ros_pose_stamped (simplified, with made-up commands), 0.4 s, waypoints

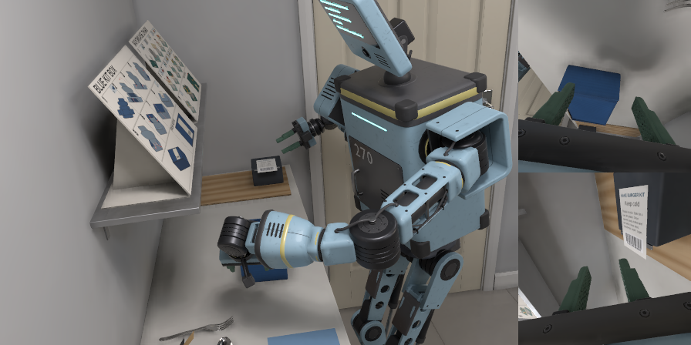R 150 -533 1041, 92 -16 -35, -35 5 -94, 40. L 505 59 992, -24 -51 -83, 90 -43 0, 80. Base. Camera 775 1073 1759, -28 -86 -43, -93 36 -11
right_pose: {position: {x: 0.1499, y: -0.5325, z: 1.0408}, orientation: {x: -0.533, y: 0.626, z: -0.436, w: 0.367}}
right_gripper: {position: 0.0402}
left_pose: {position: {x: 0.5050, y: 0.0591, z: 0.9916}, orientation: {x: 0.808, y: 0.512, z: -0.247, w: 0.156}}
left_gripper: {position: 0.0800}
base: {forward: 0.0000, left: 0.0000, turn_left: 0.000}

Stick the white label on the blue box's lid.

right_pose: {position: {x: 0.1497, y: -0.5337, z: 1.0403}, orientation: {x: -0.532, y: 0.626, z: -0.436, w: 0.367}}
left_pose: {position: {x: 0.5049, y: 0.0578, z: 0.9919}, orientation: {x: 0.808, y: 0.512, z: -0.247, w: 0.156}}
base: {forward: 0.0171, left: 0.0248, turn_left: -0.023}
